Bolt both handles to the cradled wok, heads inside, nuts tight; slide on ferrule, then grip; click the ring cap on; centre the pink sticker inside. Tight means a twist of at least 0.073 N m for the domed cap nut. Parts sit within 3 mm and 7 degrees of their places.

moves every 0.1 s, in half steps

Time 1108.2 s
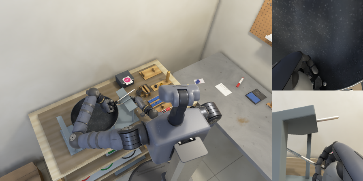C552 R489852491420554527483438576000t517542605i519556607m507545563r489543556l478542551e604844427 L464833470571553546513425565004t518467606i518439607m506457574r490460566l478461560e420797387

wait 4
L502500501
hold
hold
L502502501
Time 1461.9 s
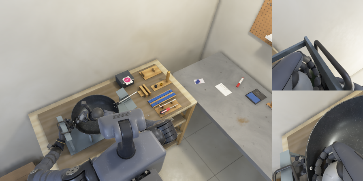C552 R404830436423554467498549587000t518540605i519551606m507544566r490542559l478540553e517819422 L399831436582465545552514416000t517464606i519445607m507457568r490459560l479460555e377802336

Rt503516489i504486489m500500497r500501498l500501498
Rt502512493i503491494
Rt501507496i502495497m500500497r500501497
Rt500502498i501499499m500500497r500501498l500501498
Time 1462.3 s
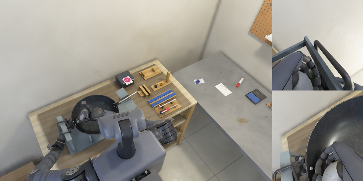C552 R404830436423554467498549587000t518540605i520551606m507544564r490543557l478541552e517819422 L399831436582465545552514416000t517464606i519445607m507457568r490459560l479460555e377802336

Rt500499500i500502501m500501498r500501498
Rt500498500m500501501r500500501l501500500
Rm500500504r500499503l501499503
Rt501505497i501495497m500500505r500498504
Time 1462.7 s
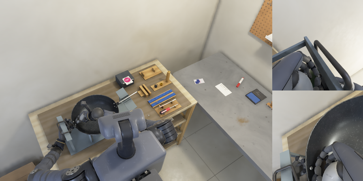C552 R404829436423554467498549587000t517539605i520553607m507544564r490543557l478541551e517819422 L399831436582465545552514416000t517464606i519445607m507457568r490459560l479460555e377802336

Rt502514491i503487491l500499503
Rt503519486i503483486m499500500r500500499l501500500
Rt502514491i502488491m500500497r500501497l500501498
Rt502510494i503491494m500500498r500500498l500500498
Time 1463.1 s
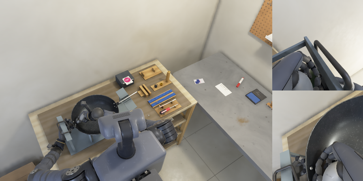C552 R404829436423554467498549587000t517541604i520551606m506544565r490542558l479541553e517819422 L399831436582465545552514416000t517464606i519445607m507457568r490459560l479460555e377802336

R498500499505498504500t502507496i501494496r500499500l501500500
R492502499510494511500t501498499i501503499m500498503r500499502l501498503
R489502500513494515500t500490502i499512502m500499507r500499506l501498506e516504498
R488502501511494514500t500488503i499514503m500500505l500499504
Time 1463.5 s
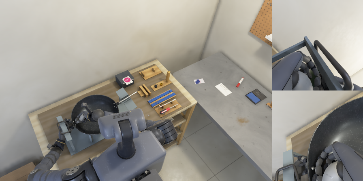C552 R402830436420551468492543590000t517538603i520555606m507543568r490541560l479539555e519819422 L399831436582465545552514416000t517464606i519445607m507457568r490459560l479460555e377802336

R492504499507496510500i499509502m500500506
R495504498504498506500t500497501m500500504r500500502l500500502
R495502498t500501500i499499500r500500502
R495502498500500500500
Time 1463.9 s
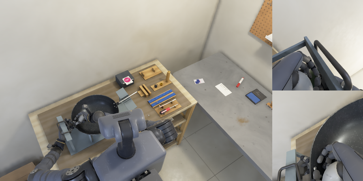C552 R400830436418548468488540591008t517530606i518564608m507543574r490540564l479539558e520820421 L399831436582465545552514416000t517464606i519445607m507457568r490459560l479460555e377802336

R496502498i500498500r500500502l500500502
R496500498t500501500l500500501
R498500499
Ri500499500
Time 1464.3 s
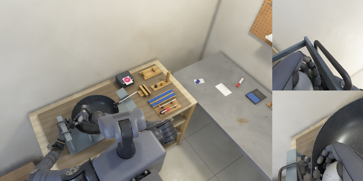C552 R400831436418548468488540591005t517532606i518562608m507543574r490540566l479539560e519820420 L399831436582465545552514416000t517464606i519445607m507457568r490459560l479460555e377802336

Rt501501500
hold
Rt500501501
Rt500501500i500499500
R500500500
hold
hold
R498500499
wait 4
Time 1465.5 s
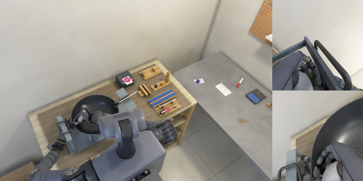C552 R399831436418548468488540591003t518533606i518560608m507543574r490540566l479539560e519820420 L399831436582465545552514416000t517464606i519445607m507457568r490459560l479460555e377802336

R499500497i499500500
hold
R499500497
hold
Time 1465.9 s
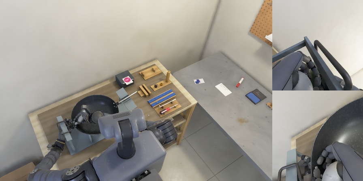C552 R399831436418548468488540591003t518533606i518560608m507543574r490540566l479539560e519820420 L399831436582465545552514416000t517464606i519445607m507457568r490459560l479460555e377802336

hold
hold
hold
hold
R498500499500502500500i500501500
